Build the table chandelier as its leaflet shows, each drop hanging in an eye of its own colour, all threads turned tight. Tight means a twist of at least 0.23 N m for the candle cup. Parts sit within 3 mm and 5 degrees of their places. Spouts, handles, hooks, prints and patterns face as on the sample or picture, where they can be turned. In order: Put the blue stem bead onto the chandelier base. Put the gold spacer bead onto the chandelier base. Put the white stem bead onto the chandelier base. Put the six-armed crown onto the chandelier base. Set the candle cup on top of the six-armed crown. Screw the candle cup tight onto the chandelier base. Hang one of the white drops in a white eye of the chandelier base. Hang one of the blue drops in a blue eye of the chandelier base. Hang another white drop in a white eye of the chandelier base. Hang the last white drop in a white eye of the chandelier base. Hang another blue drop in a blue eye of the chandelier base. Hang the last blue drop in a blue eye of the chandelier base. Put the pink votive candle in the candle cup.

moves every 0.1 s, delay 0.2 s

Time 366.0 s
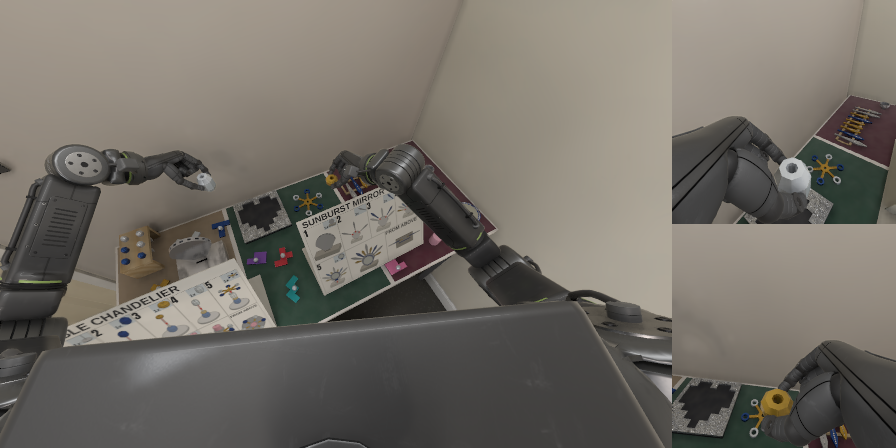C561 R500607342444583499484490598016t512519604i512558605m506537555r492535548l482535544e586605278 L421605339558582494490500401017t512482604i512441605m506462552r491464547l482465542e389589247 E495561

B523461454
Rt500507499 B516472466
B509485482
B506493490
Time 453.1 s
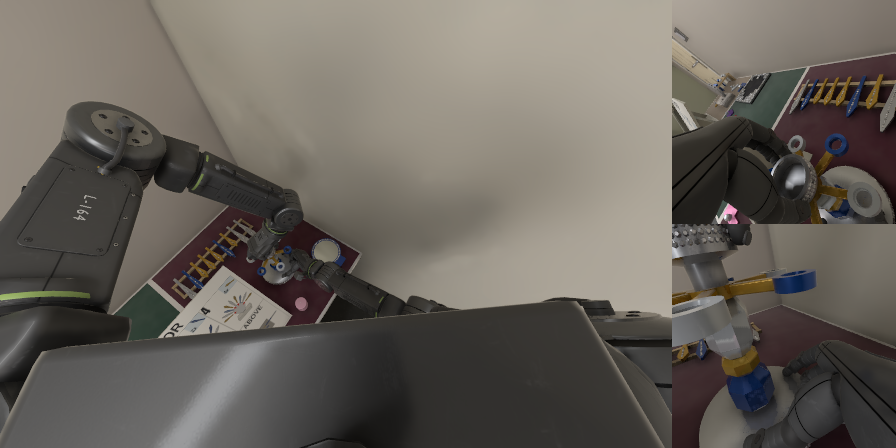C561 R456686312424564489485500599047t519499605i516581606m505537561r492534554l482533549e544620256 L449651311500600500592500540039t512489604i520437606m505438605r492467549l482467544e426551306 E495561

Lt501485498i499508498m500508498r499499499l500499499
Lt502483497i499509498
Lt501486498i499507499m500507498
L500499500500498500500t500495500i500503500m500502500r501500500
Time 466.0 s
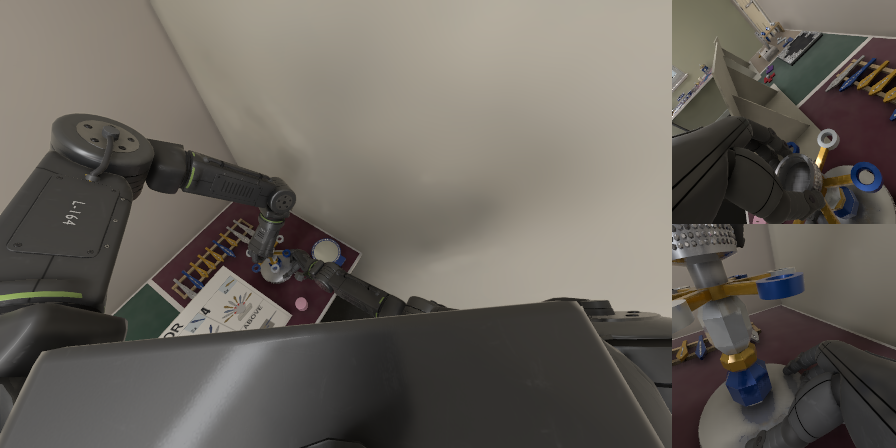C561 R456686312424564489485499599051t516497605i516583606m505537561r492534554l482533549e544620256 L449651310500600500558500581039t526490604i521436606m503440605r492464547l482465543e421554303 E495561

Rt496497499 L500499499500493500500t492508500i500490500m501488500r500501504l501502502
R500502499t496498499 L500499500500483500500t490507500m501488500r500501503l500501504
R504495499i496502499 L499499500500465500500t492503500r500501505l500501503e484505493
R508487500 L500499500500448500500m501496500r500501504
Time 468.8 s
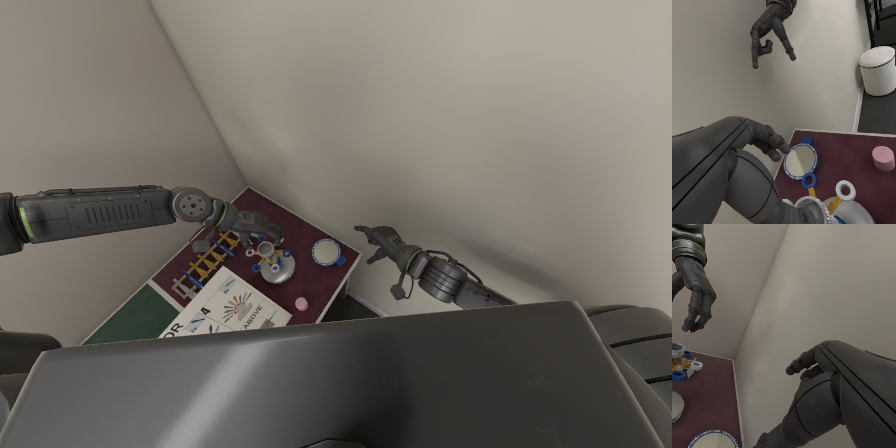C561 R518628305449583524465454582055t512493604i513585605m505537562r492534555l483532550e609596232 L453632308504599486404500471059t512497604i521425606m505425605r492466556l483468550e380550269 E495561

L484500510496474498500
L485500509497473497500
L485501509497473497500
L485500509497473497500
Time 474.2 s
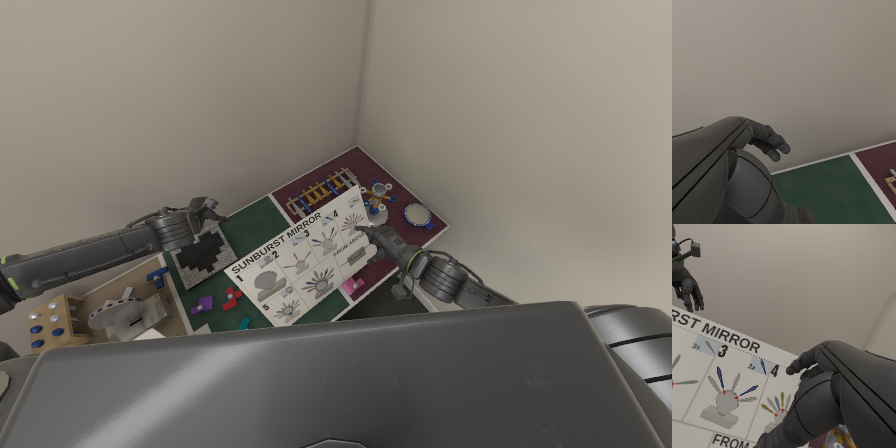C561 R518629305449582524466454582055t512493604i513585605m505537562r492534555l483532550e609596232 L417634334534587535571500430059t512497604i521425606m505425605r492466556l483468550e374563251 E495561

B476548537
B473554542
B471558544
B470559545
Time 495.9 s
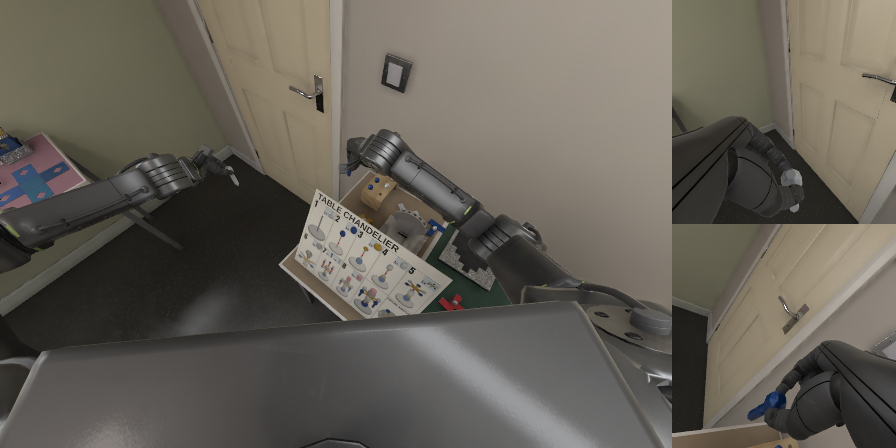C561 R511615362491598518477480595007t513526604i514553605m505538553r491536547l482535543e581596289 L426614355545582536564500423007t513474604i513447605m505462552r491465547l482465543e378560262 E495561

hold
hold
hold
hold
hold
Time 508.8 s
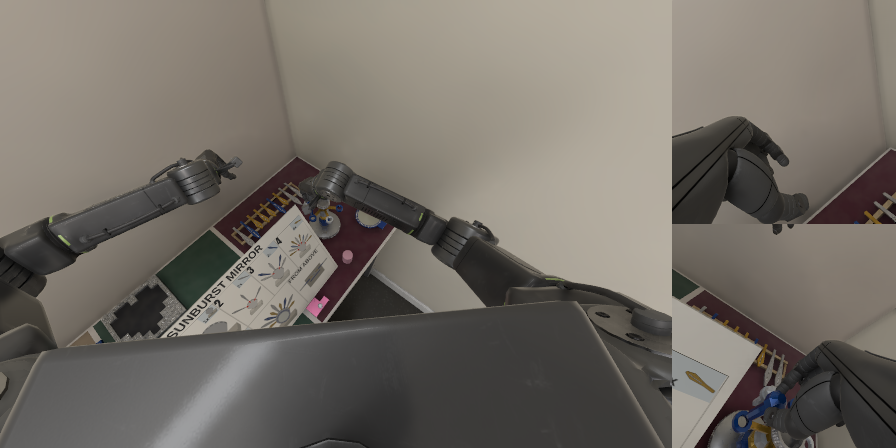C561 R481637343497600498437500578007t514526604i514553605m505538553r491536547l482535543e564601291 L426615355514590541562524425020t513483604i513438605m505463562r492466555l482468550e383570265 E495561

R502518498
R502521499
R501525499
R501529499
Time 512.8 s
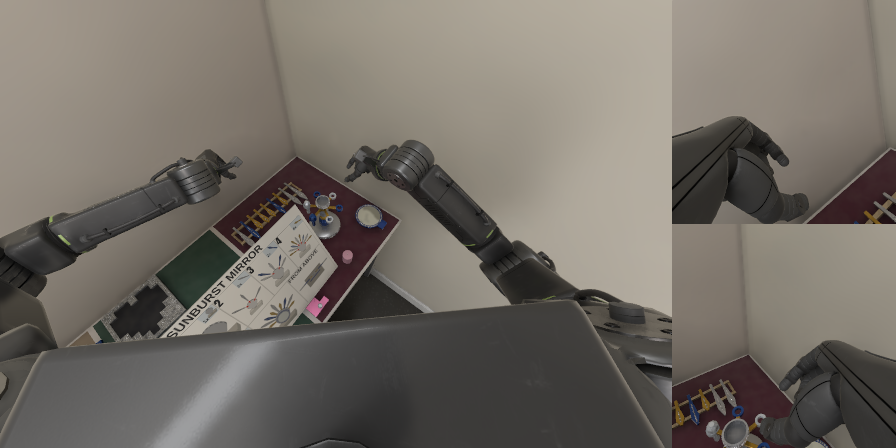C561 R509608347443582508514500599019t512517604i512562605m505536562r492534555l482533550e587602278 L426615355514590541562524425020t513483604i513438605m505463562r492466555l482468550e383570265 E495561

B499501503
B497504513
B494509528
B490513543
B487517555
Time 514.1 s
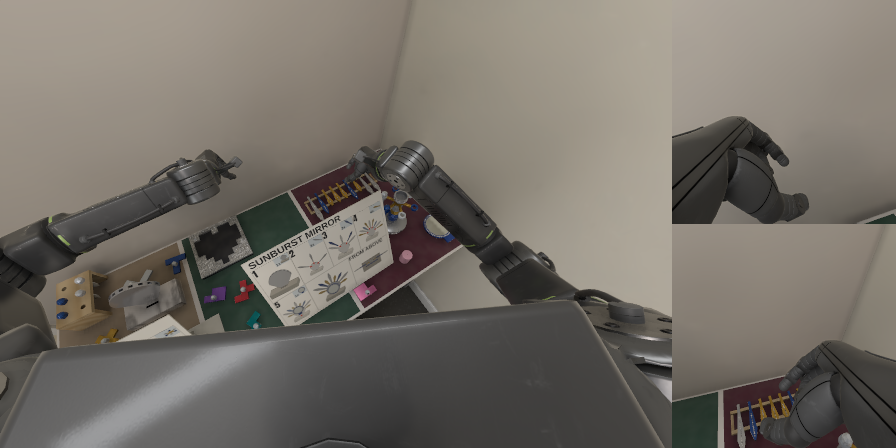C561 R509608347443582508514500599019t512517604i512562605m505536562r492534555l482533550e587602278 L427615355514590541562524425020t513483604i513438605m505463562r492466555l482468550e383570265 E495561

B493510531
B496505517
B498503509
B500505514
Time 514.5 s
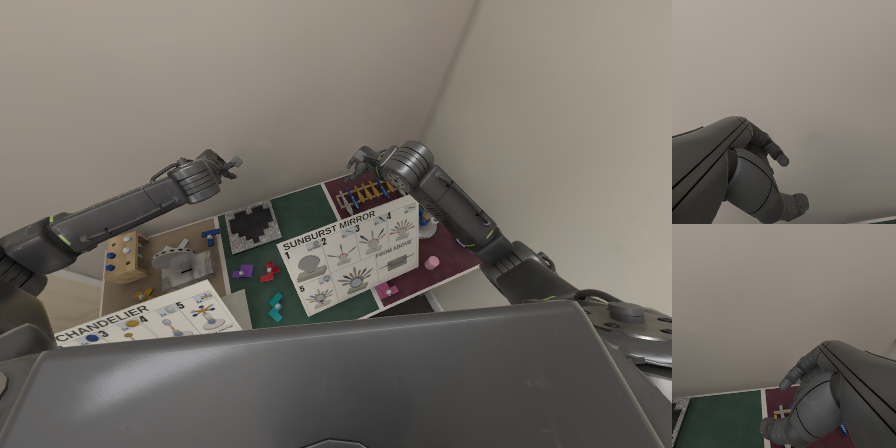C561 R509608347443582508514500599019t512517604i512562605m505536562r492534555l482533550e587602279 L427615356514590541562524425020t513483604i513438605m505463562r492466555l482468550e383570265 E495561

B500511528
B498517544
B497523556
B497526565
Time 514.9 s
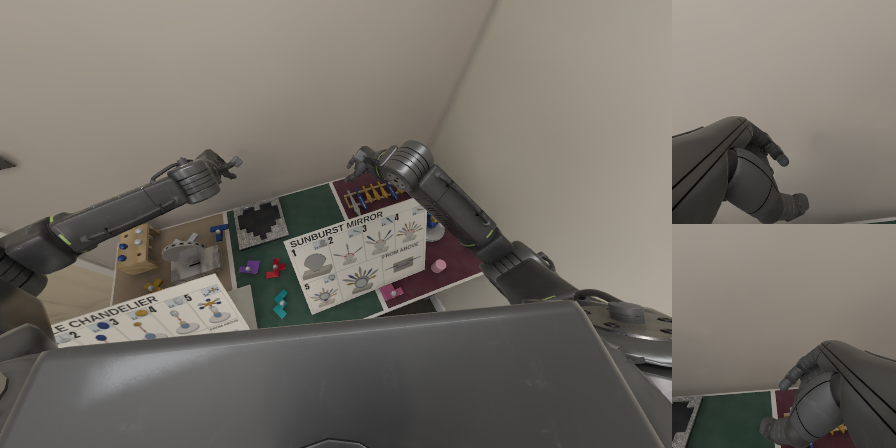C561 R508608347443582508514500599019t512517604i512562605m505536562r492534555l482533550e584602277 L426614355514590541562524425020t513483604i513438605m505463562r492466555l482468550e380570265 E495561

B496528571
B496529575
B496529575
B496528571
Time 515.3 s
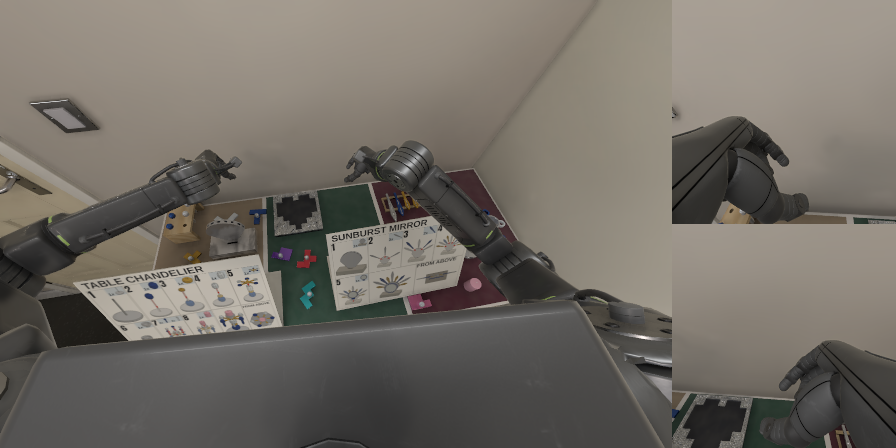C561 R509608347443582508514500599019t512517604i512562605m505536562r492534555l482533550e587602277 L427615355514590541562524425020t513483604i513438605m505463562r492466555l482468550e383570265 E495561

B496525564
B497521554
B498516542
B499511528
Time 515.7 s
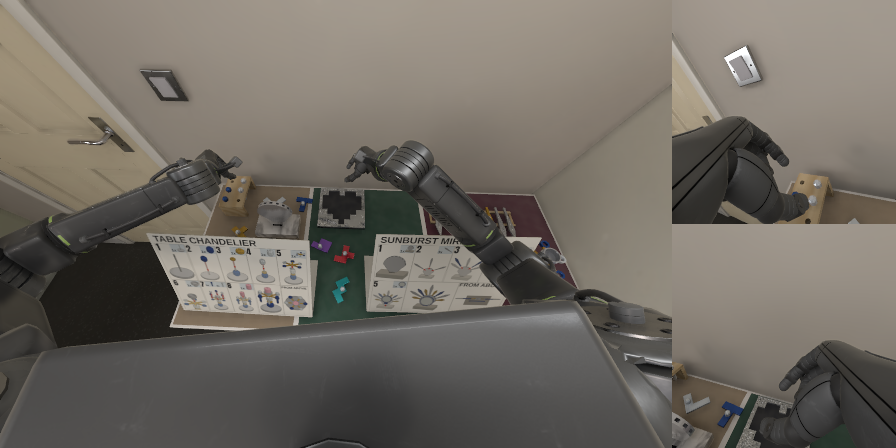C561 R509608347443582508514500599019t512517604i512562605m505536562r492534555l482533550e587602277 L427615355514590541562524425020t513483604i513438605m505463562r492466555l482468550e383570265 E495561

B500506514
B501503509
B503505516
B505511531
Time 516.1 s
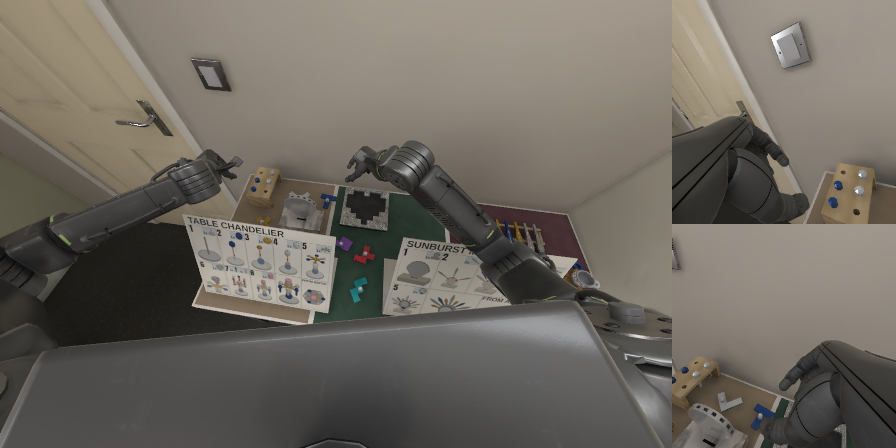C561 R509608347443582508514500599019t512517604i512562605m505536562r492534555l482533550e588602278 L427615356514590541562524425020t513483604i513438605m505463562r492466555l482468550e384570266 E495561

B507516546
B509520558
B510523566
B510526572
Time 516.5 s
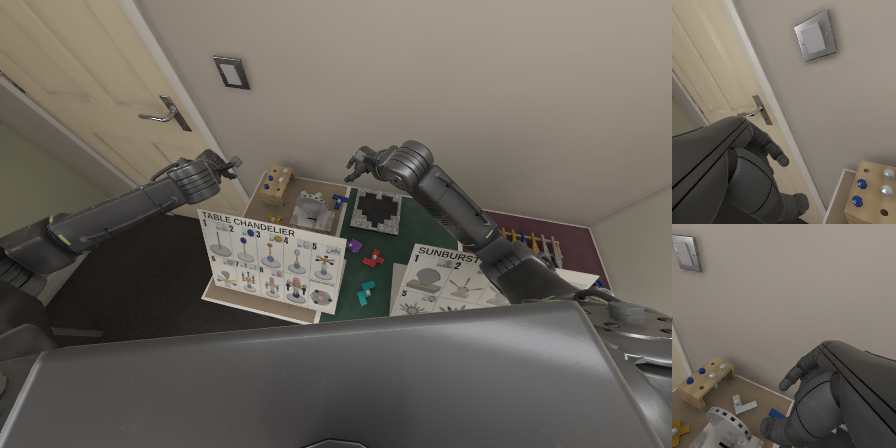C561 R508608347443582508514500599019t512517604i512562605m505536562r492534555l482533550e585602278 L426614356514590541562524425020t513483604i513438605m505463562r492466555l482468550e380570265 E495561

B510526575
B510526574
B510525571
B509523564
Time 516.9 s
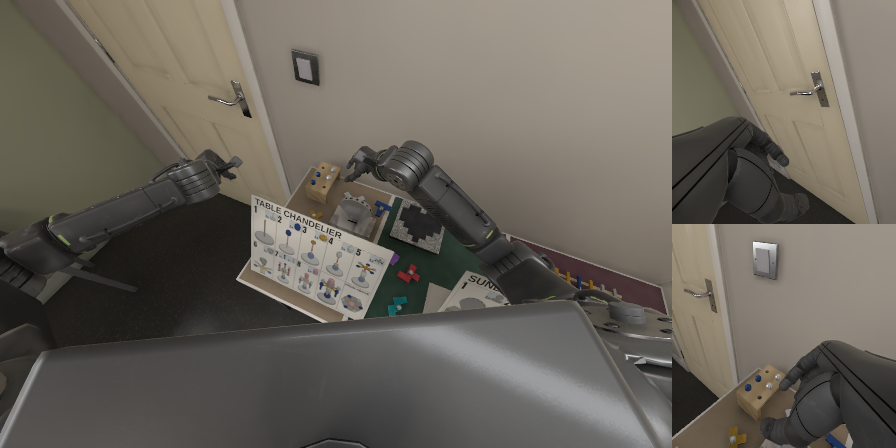C561 R509608347443582508514500599019t512517604i512562605m505536562r492534555l482533550e587602277 L426615355514590541562524425020t513483604i513438605m505463562r492466555l482468550e382570265 E495561

B508519555
B506514543
B504510529
B502505514
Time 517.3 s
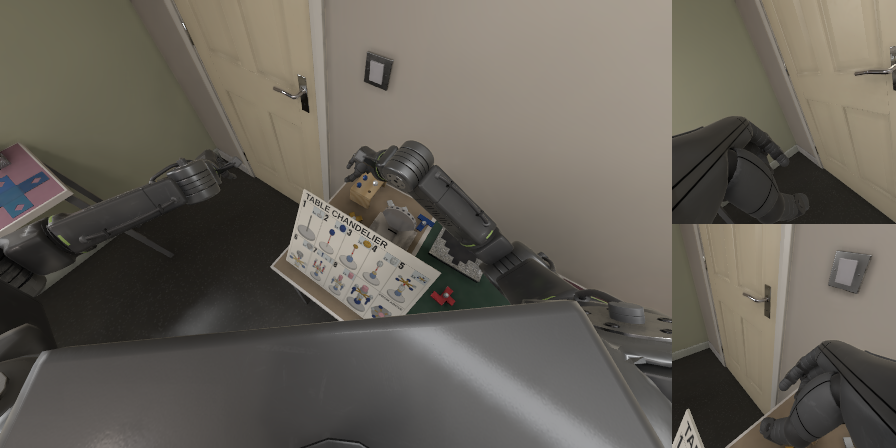C561 R509608347443582508514500599019t512517604i512562605m505536562r492534555l482533550e588602277 L427615355514590541562524425020t513483604i513438605m505463562r492466555l482468550e383570265 E495561

hold
hold
hold
hold
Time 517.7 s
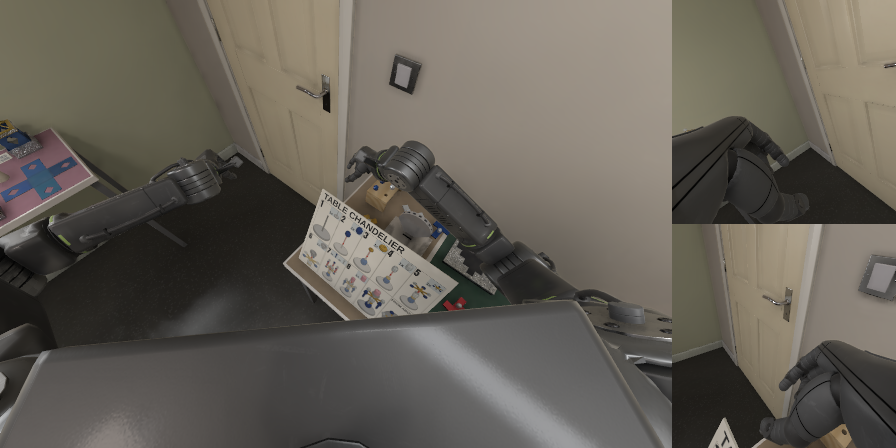C561 R509608347443582508514500599019t512517604i512562605m505536562r492534555l482533550e588602278 L427615355514590541562524425020t513483604i513438605m505463562r492466555l482468550e383570265 E495561

hold
hold
hold
hold
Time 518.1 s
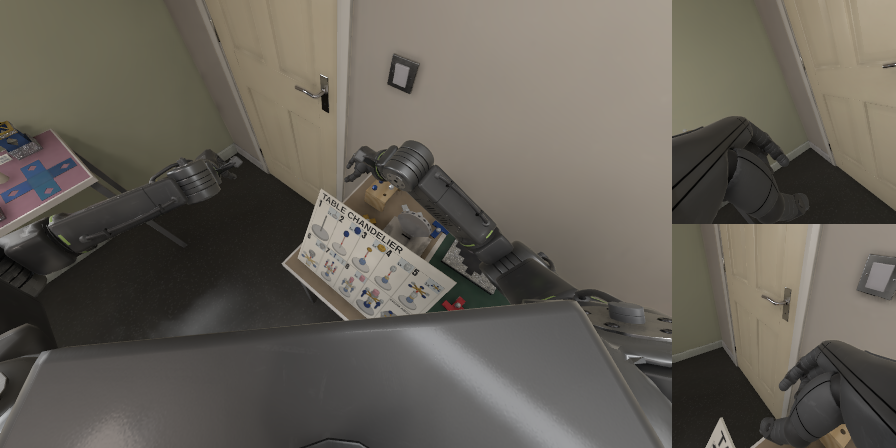C561 R509608347443582508514500599019t512517604i512562605m505536562r492534555l482533550e587602278 L426615355514590541562524425020t513483604i513438605m505463562r492466555l482468550e382570265 E495561

R502497506500502500500
R504495514499504500500
R512495527496508500500e501484520
R522499537494512500500e510473525
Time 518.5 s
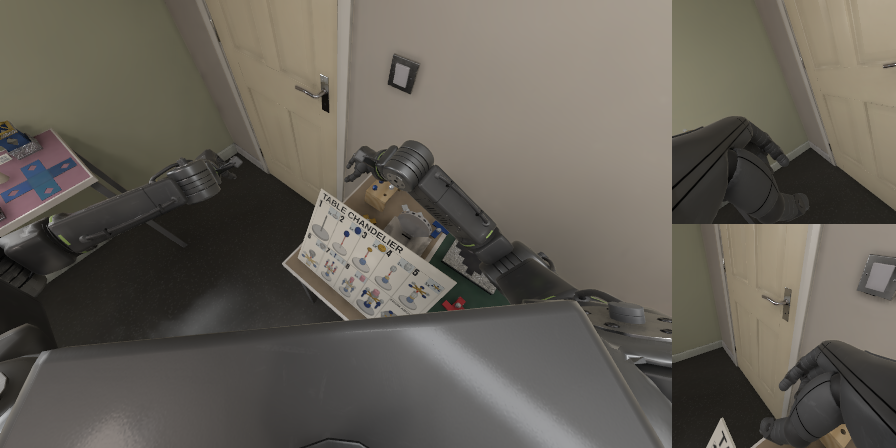C561 R509608347443582508514500599019t512517604i512562605m505536562r492534555l482533550e586602278 L426615355514590541562524425020t513483604i513438605m505463562r492466555l482468550e382570265 E495561

R535506541491516500500e513473522
R544514540489519501500e510481514
R549522535488521502500e506491505
R551528530488522503500e504497500
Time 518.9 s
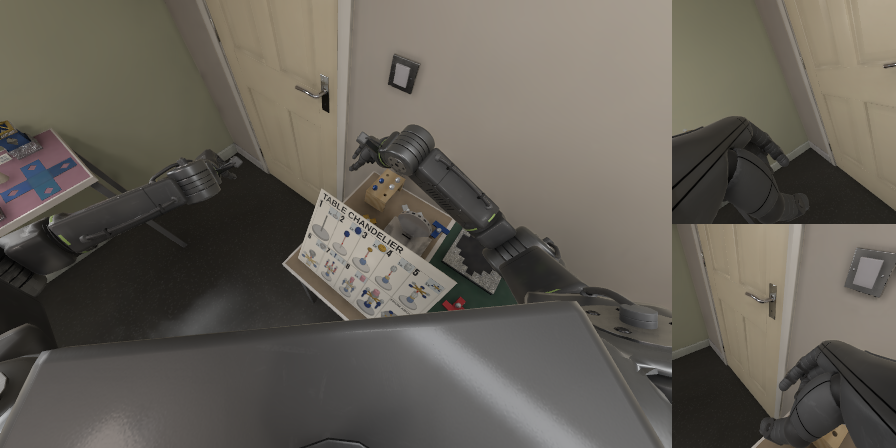C561 R514608357444583509525506597019t512517604i512562605m505536562r492534555l482533550e588597284 L427615355514590541562524425020t513483604i513438605m505463562r492466555l482468550e383570265 E495561

R552534525490523502500e503501496
R552539522492524501500
R551544518496524499500
R550547516499524497500
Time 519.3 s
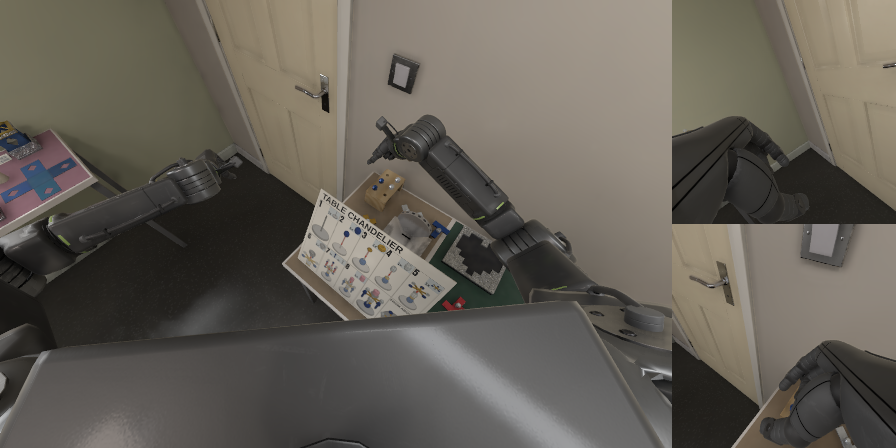C561 R529615368444582511545519587019t512517604i512562605m505536562r492534555l482533550e590594285 L426615355514590541562524425020t513483604i513438605m505463562r492466555l482468550e382570265 E495561

R547551513502524494500
R544553511505523492500
R539557509507522489500
R533560508508520487500
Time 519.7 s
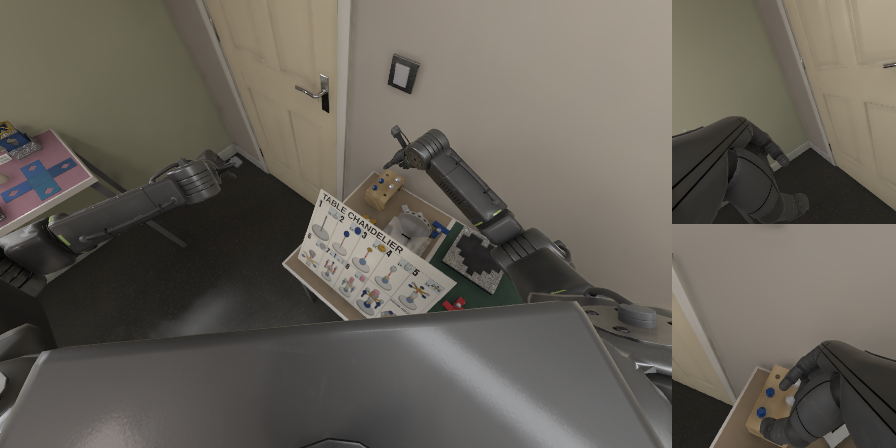C561 R545630374450584522566521572019t512517604i512562605m505536562r492534555l482533550e590597281 L426615355514590541562524425020t513483604i513438605m505463562r492466555l482468550e382570265 E495561

R525560508507518487500
R516559508506516489500
R508549508504513492500
R501537506502509495500
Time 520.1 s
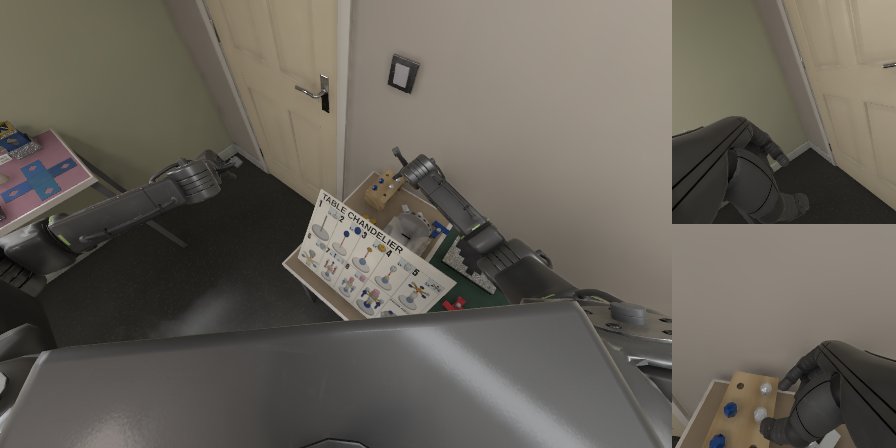C561 R557648378466586537582508557019t512517604i512562605m505536562r492534555l482533550e584603279 L426615355514590541562524425020t513483604i513438605m505463562r492466555l482468550e382570265 E495561

R498522504501505497500
hold
hold
hold
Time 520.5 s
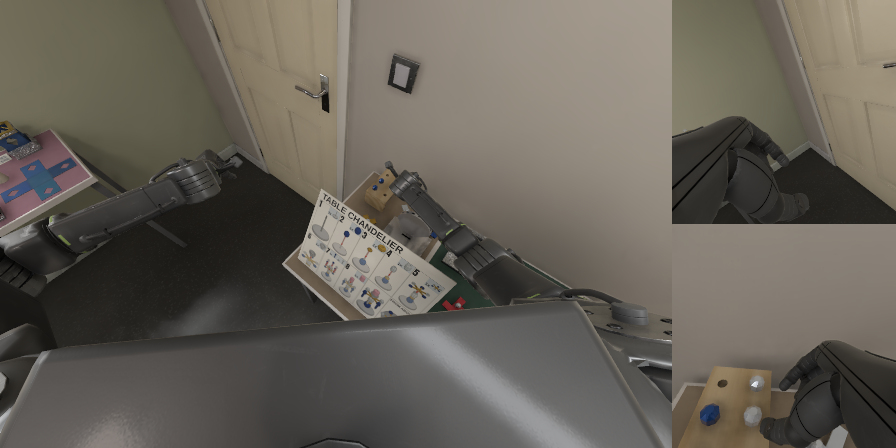C561 R559661380476587542588501547019t512517604i512562605m505536562r492534555l482533550e575606281 L426615355514590541562524425020t513483604i513438605m505463562r492466555l482468550e382570265 E495561

hold
hold
R499506502
R497512506
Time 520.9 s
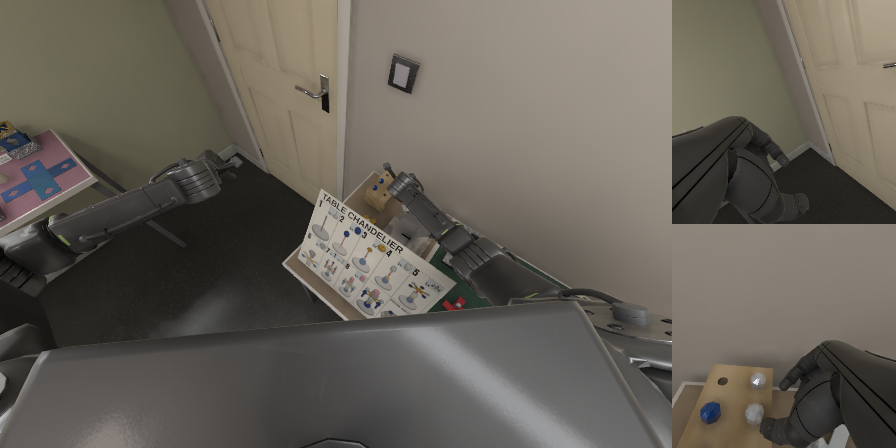C561 R559662381477587543589500546019t512517604i512562605m505536562r492534555l482533550e574606281 L426615355514590541562524425020t513483604i513438605m505463562r492466555l482468550e382570265 E495561

R495518508
R494519510501501499500
R495519509
R495516508
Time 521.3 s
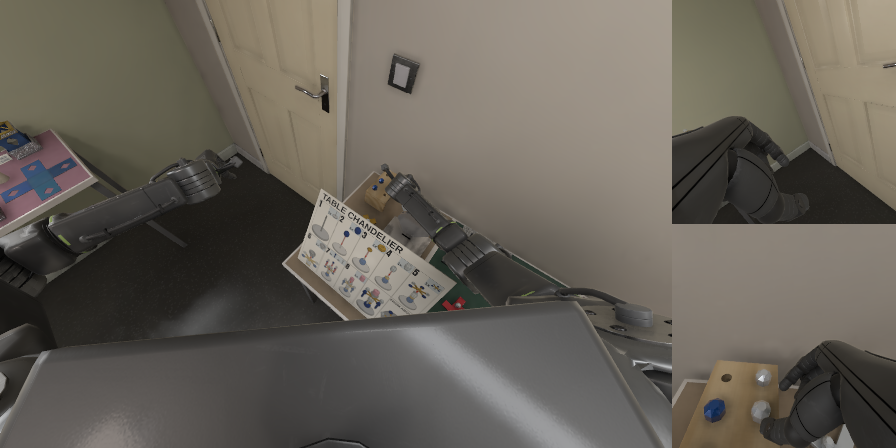C561 R558666383477587543589500546019t512517604i512562605m505536562r492534555l482533550e571606283 L426615355514590541562524425020t513483604i513438605m505463562r492466555l482468550e382570265 E495561

R497511504500500500500
hold
hold
Rt500499500
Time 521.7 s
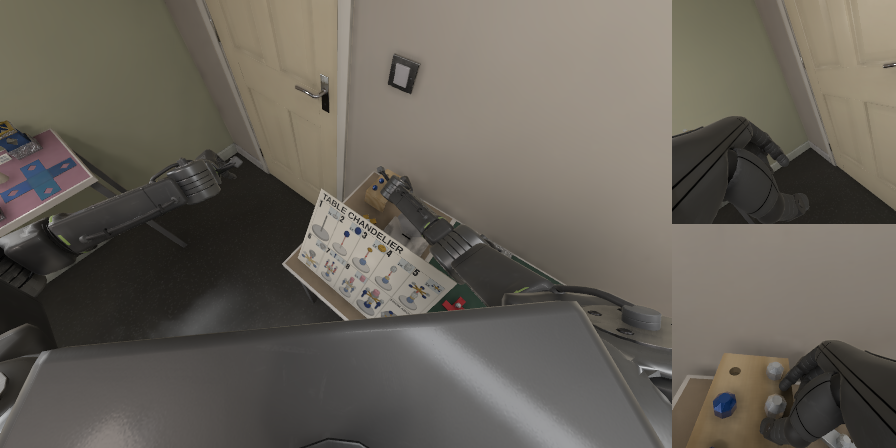C561 R556671385478587544589499545019t513517604i512562605m505536562r492534555l482533550e564604287 L427615355514590541562524425020t513483604i513438605m505463562r492466555l482468550e383570265 E495561

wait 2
Rt499504500i500495500
hold
Ri500494500
Rt499505500i500494500
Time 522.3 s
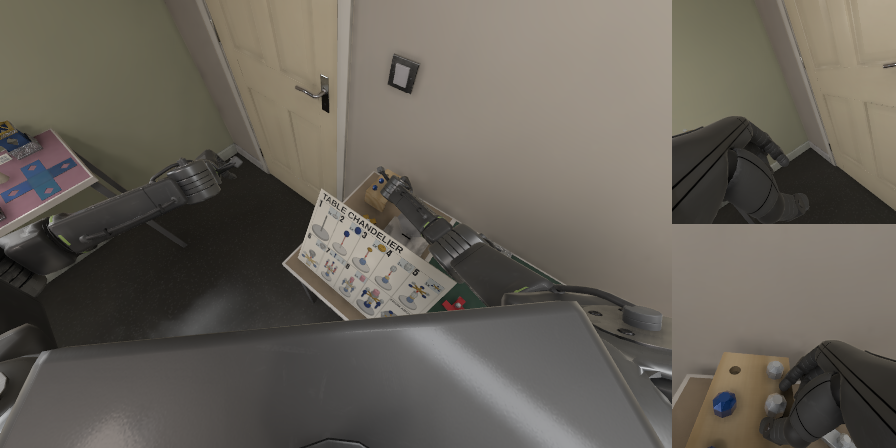C561 R556671385478587543589500546019t513517604i512561605m505536562r492534555l482533550e563604288 L426615355514590541562524425020t513483604i513438605m505463562r492466555l482468550e382570265 E495561

Ri500494500
Rt500504500i501494500
Rt500505500i501493500
Ri501493500
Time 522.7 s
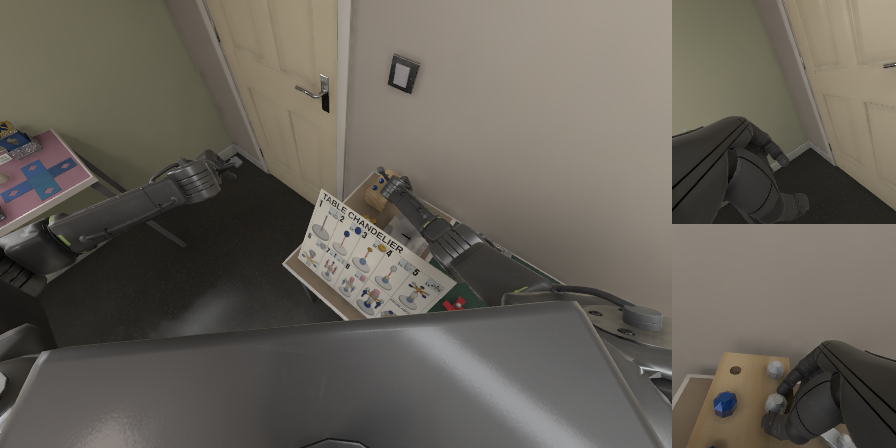C561 R556671386478587543589500546012t513521605i512555606m505536562r492534555l482533550e564604288 L426615355514590541562524425020t513483604i513438605m505463562r492466555l482468550e383570265 E495561

Rt499503499i500496499
Rt500507498i501492497m500500499r500500499l500500499
Rt501512496i502489495m500500497r500500497l500500498
Rt501514496i502488495
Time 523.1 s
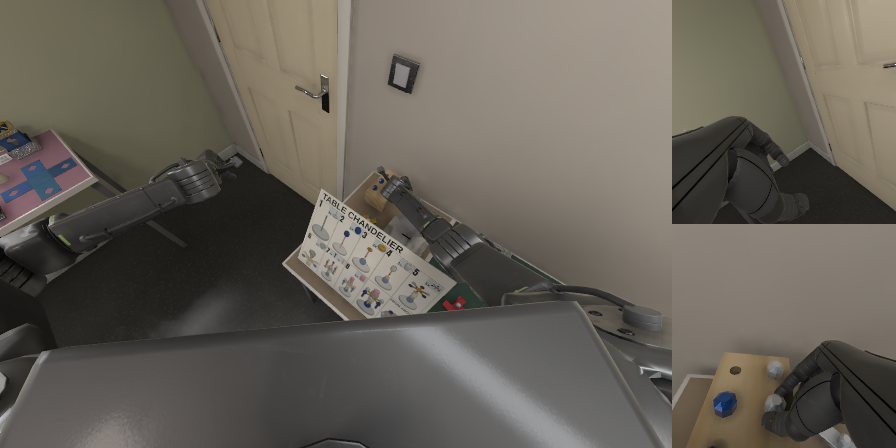C561 R556671386478587544589500546009t513522605i513551607m505536562r492534555l482533550e564604288 L426615355514590541562524425020t513483604i513438605m505463562r492466555l482468550e383570266 E495561

R501496499m500500497l501500498
R501488499m500500497r500500498l501500498
R501476499t500512497i502490497r500500498
R501463498t500508498i501494498m500500497r500500498l500500498
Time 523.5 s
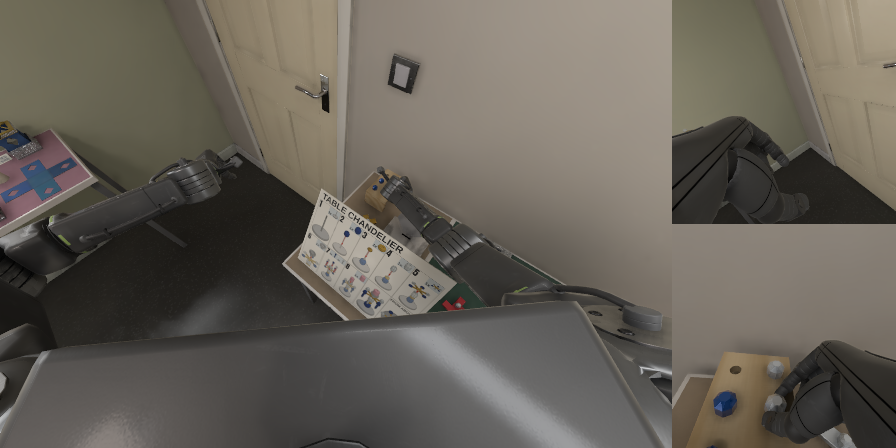C561 R556671385478587543589500546008t514523604i513550605m506536559r492534553l482533548e564604288 L427615355514590541562524425020t513483604i513438605m505463562r492466555l482468550e383570265 E495561

R499454499500499500500t500507499i501495499r500500498e523497496
R498448503500496500500t501508498i501493498m500501498r500501498l500501499
R492446509500491500500t500509498i501491497l500501499
R485445518500485500500t500510498i501490497m500501499l500501499
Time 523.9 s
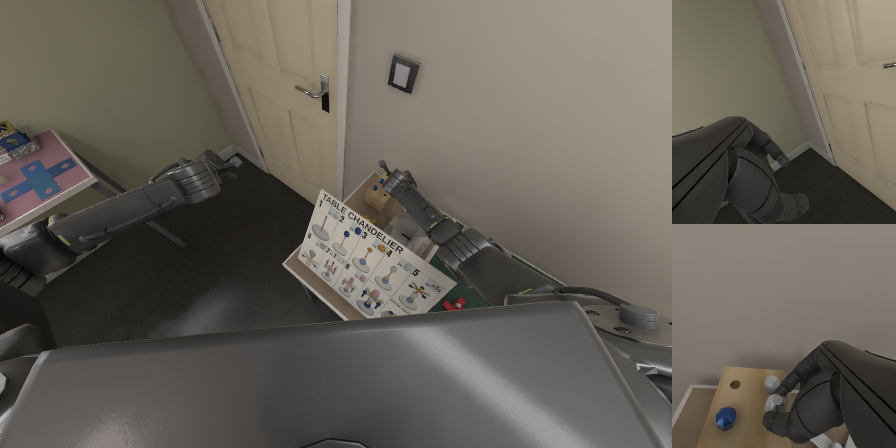C561 R556664385478587543589500545008t513523604i513550605m506536556r492534551l482533546e569604286 L426615355514590541562524425020t513483604i513438605m505463562r492466555l482468550e382570265 E495561

R477446524500479500500t501511497i502488496m500500499r500501498l500501499
R470450525500476500500t501507498i501492498m500500499
R463456520500474501500i501494498r500501499
R455463512500474501500t501506499m500500501r500500501
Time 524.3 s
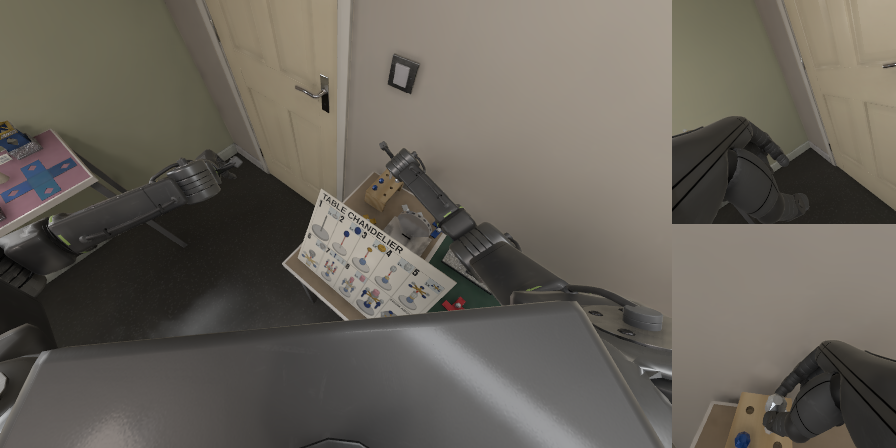C561 R553648389474587541584499554008t513523604i513551606m506538554r492535549l482534544e574601288 L426615355514590541562524425020t513483604i513438605m505463562r492466555l482468550e382570265 E495561

R451471500500474501500t501508499i501492498l500499501e498489511
R448478487500474500500t501506499i501494498e501494505
R448482475500474500500t501508498i501492498e506499499
R448483465500474500500t501509498i502491497e508502494
